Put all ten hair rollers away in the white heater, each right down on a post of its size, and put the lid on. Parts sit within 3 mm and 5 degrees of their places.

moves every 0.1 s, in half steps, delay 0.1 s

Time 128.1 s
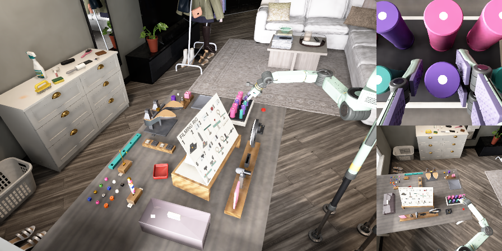C538 R592745625452585520539500592041e712695606

R502416499
R501400492
R510406466500504500500
R517418437500510500500
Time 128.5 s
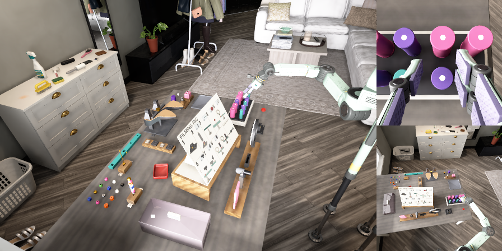C538 R593727624451585521540500592041e712687605

R523428418500516500500
R526436411500516500500
R525440407500516500500
R525440407499516498500
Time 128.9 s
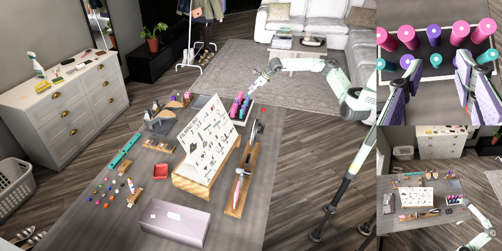C538 R598712607453585526549500587041e715676603

R524444412499516498500
R523448418500514500500e484476491
R519458433500512500500e481492497
R513470452499510498500e482490495
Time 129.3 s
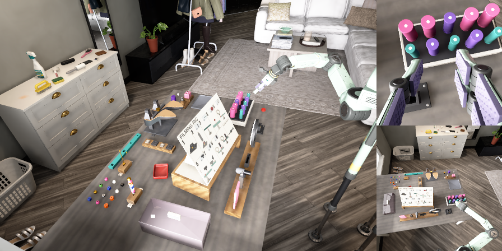C538 R603700589456584531558500581041e714666600

R506484474e492488496
hold
R500500500
hold
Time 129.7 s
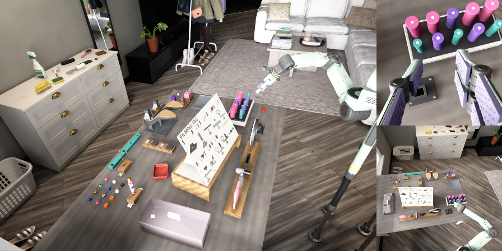C538 R604697584458585532561500579041e711664599

hold
B501502502
B501505505
B502510509
